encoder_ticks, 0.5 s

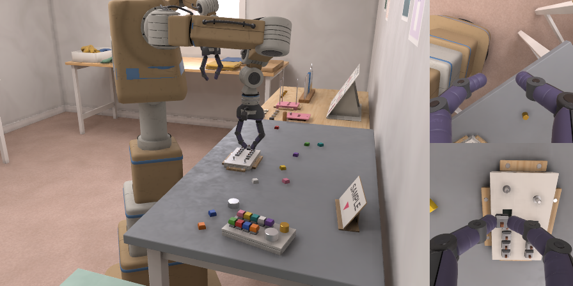R joints 88 27 -111 116 -71 -11 35, 304 -201 917, 0 0 -100, -80 60 0, 10, tips 0 -13 147, 0 14 147. L joints 124 50 -120 129 -75 14 5, 306 321 1061, 0 1 -100, 94 33 0, 32, tips 0 24 147, 0 -24 147. Torso joints 594. Base. Camera -131 -1377 1378, 24 91 -34, 97 -26 -1
3055,2351,788,3370,1236,1924,2442,10,0,-13,147,0,14,147,3461,2618,680,3520,1199,2207,2102,32,0,24,147,0,-24,147,594,0,0,2048

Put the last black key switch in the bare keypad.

3053,2307,764,3342,1264,1924,2440,0,0,-9,145,0,7,145,3450,2618,676,3518,1205,2195,2100,32,0,24,147,0,-24,147,599,0,0,2048
